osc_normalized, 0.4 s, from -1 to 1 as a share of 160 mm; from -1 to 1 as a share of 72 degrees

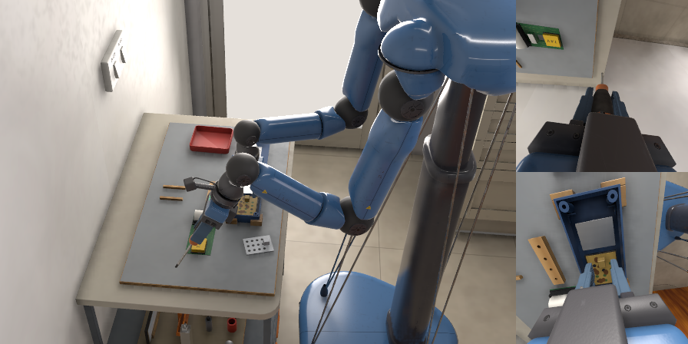R 423 -81 57, 0 0 -100, -100 8 0, 32. L 529 262 248, 48 5 -88, 10 99 11, 33. Base. Camera 376 1392 1468, 1 -74 -67, -100 -1 0

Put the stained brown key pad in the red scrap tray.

[-0.004, 0.001, -0.121, 0.000, 0.000, 0.000, 0.32, 0.000, 0.000, 0.000, 0.000, 0.000, 0.000, 1.00, 0.000, 0.000, 0.000]
